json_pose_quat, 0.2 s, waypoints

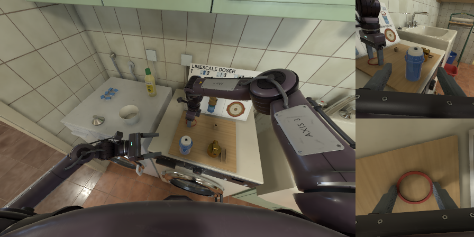R 589 -78 24, 0 0 -100, 92 -40 0, 66. L 375 96 133, 21 -97 -14, -98 -22 0, 85. Base. Camera 131 3 621, 63 1 -78, 1 -100 0
{"right": {"position": [0.589, -0.078, 0.024], "rotation": [0.000, 0.836, 0.549, 0.000], "gripper": 0.066}, "left": {"position": [0.375, 0.096, 0.133], "rotation": [0.412, 0.588, -0.471, 0.512], "gripper": 0.085}, "base": [0.000, 0.000, 0.000]}

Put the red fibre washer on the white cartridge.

{"right": {"position": [0.587, -0.078, 0.041], "rotation": [-0.004, 0.836, 0.549, 0.001], "gripper": 0.061}}
